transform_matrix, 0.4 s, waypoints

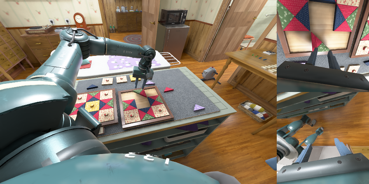R 374 -184 175, -19 13 -97, 81 -55 -23, 75. L 479 349 63, -15 12 -98, -62 76 19, 33. Base. Head 38 43. Camera 94 51 470, 57 46 -68, 62 -78 0
right matrix: 0.563 0.805 -0.186 0.374 0.827 -0.547 0.132 -0.184 0.005 -0.228 -0.974 0.175; gripper: 0.075
left matrix: -0.766 -0.624 -0.154 0.479 -0.641 0.757 0.122 0.349 0.041 0.192 -0.980 0.063; gripper: 0.033
base: 0.000 0.000 0.000
head: 0.671 0.750

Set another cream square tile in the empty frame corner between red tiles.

right matrix: 0.565 0.806 -0.178 0.374 0.825 -0.551 0.125 -0.184 0.002 -0.217 -0.976 0.175
left matrix: -0.996 -0.037 -0.081 0.492 -0.042 0.997 0.064 0.440 0.078 0.067 -0.995 0.065
